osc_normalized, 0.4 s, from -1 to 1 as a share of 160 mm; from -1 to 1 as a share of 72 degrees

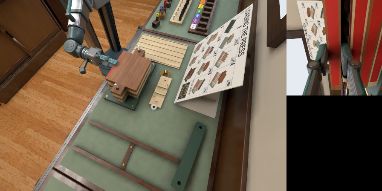R 533 -389 105, 97 23 -10, -10 -2 -100, 20. Base. Camera 902 -627 580, -30 34 -89, 81 59 -4

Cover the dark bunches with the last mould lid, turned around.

[0.000, -0.001, 0.003, 0.000, 0.006, 0.000, 0.28, 0.000, 0.000, 0.000]
